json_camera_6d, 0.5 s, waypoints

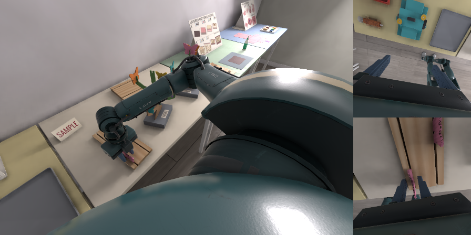R -196 149 557, -1 68 73, 56 -60 57, 30. L -563 282 -38, 0 68 73, 63 -57 53, 110. Base. Head -51 47. Camera 558, 0 -68 -73
{"right": {"position": [-0.196, 0.149, 0.557], "rotation": [-0.826, -0.415, 0.382, 0.564, -0.600, 0.567], "gripper": 0.030}, "left": {"position": [-0.563, 0.282, -0.038], "rotation": [-0.774, -0.464, 0.432, 0.634, -0.565, 0.528], "gripper": 0.110}, "base": [0.000, 0.000, 0.000], "head": [-0.883, 0.820]}

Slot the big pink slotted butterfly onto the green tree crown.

{"right": {"position": [-0.196, 0.148, 0.557], "rotation": [-0.825, -0.416, 0.382, 0.564, -0.600, 0.567], "gripper": 0.000}, "left": {"position": [-0.563, 0.282, -0.038], "rotation": [-0.774, -0.464, 0.432, 0.634, -0.565, 0.528], "gripper": 0.110}, "base": [0.000, 0.000, 0.000], "head": [-0.882, 0.820]}
